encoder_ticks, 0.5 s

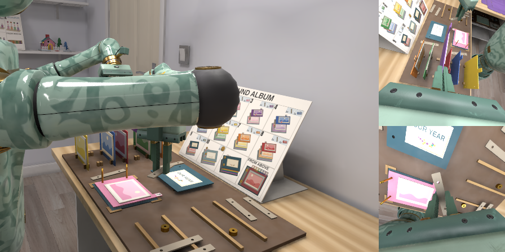R joints 109 27 -95 109 -121 110 12, 460 -90 98, -1 -7 -100, 57 -82 5, 17. L joints 74 62 -36 88 -104 121 -99, 515 315 211, 0 -71 -71, -100 -3 4, 1. Torso joints 219. Camera 111 -741 401, 53 81 -25, 84 -54 5
3291,2354,970,3291,670,3298,2181,17,2895,2754,1633,3055,869,3424,921,1,219

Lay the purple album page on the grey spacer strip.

3229,2271,1037,3355,622,3330,2564,0,2961,2749,1609,3015,882,3547,1079,0,219
